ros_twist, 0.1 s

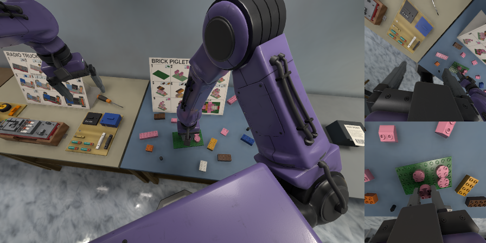R 393 -170 60, 0 0 -100, -28 -96 0, 30. L 560 146 340, 0 0 -100, 0 -100 0, 94. Base. Camera 114 -26 694, 50 -21 -84, -38 -92 0

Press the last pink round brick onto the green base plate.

right_twist: {linear: {x: 0.001, y: 0.004, z: -0.005}, angular: {x: 0.00, y: -0.03, z: 0.01}}
right_gripper: {position: 0.020}
left_twist: {linear: {x: 0.000, y: 0.000, z: 0.000}, angular: {x: 0.00, y: 0.00, z: 0.00}}
left_gripper: {position: 0.094}
cmd_vel: {linear: {x: 0.000, y: 0.000}, angular: {z: 0.00}}
